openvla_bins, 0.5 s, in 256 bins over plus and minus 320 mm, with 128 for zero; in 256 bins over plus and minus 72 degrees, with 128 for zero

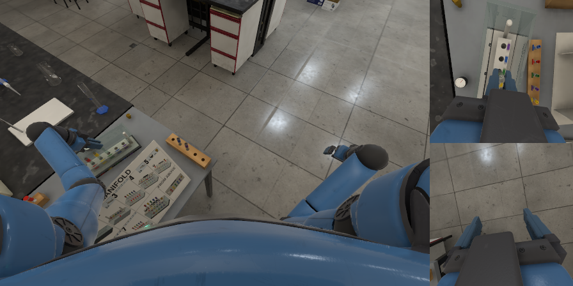R 507 60 720, 28 9 96, 82 50 -28, 94. L -552 8 837, 28 21 94, 69 63 -35, 15. Base. Camera 885, 0 -48 -88

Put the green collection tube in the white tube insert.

128 128 128 128 128 128 255 128 135 142 128 128 128 1 128 128 128
